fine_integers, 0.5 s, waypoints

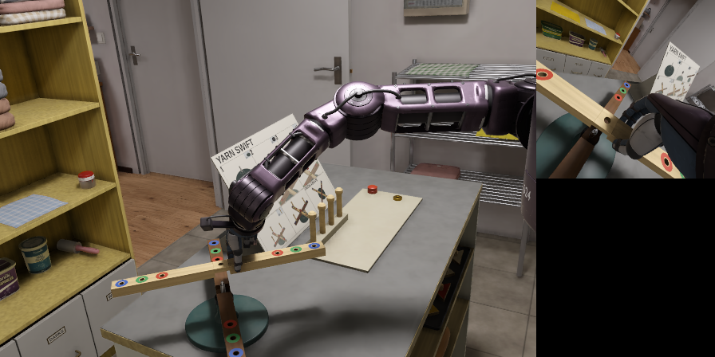R 630 -119 143, 10 4 -99, 27 -96 -1, 23, tips 12 21 104, 19 57 105, 5 57 105, -9 35 47, -18 35 42. Base. Camera 464 732 666, 9 -92 -38, -99 -7 -7
62982,-11877,14251,-30867,-4182,-1677,2320,1163,2089,10413,1949,5666,10484,489,5672,10491,-865,3504,4690,-1828,3542,4243,0,0,0

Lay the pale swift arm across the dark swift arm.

63004,-11403,12309,-30934,-4061,-1981,832,1454,4884,9320,1802,4324,10025,447,4229,9910,-884,3520,4677,-1782,3497,4278,-11,12,-2
